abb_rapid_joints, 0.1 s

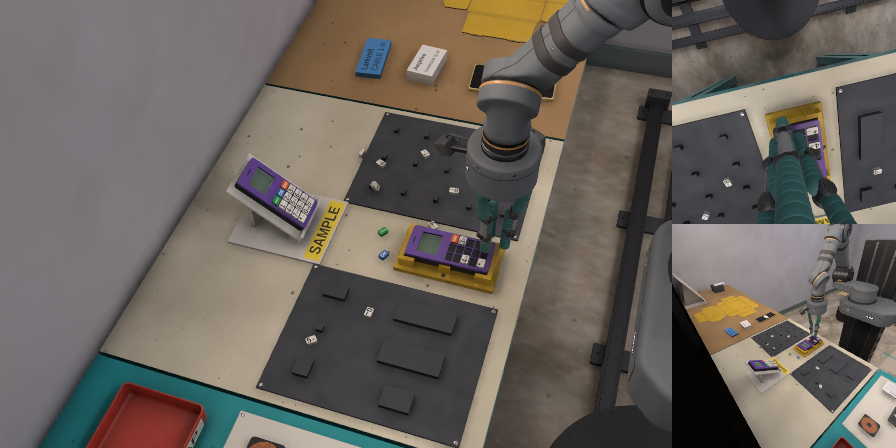R joints 96 -109 29 115 -10 42 152, 371 -80 837, 0 0 -100, -49 87 0, 19. Torso joints 689. Camera 265 735 1830, 27 -59 -76, -94 -34 -7
MoveAbsJ [95.6,-108.6,29.2,114.8,-10.4,41.9,152.3], vmax, fine, tool0;
g_MoveTo 19.1;
Set_torso [689.5];

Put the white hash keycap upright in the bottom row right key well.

MoveAbsJ [95.5,-108.5,29.6,114.7,-10.3,41.6,152.2], vmax, fine, tool0;
g_MoveTo 16.3;
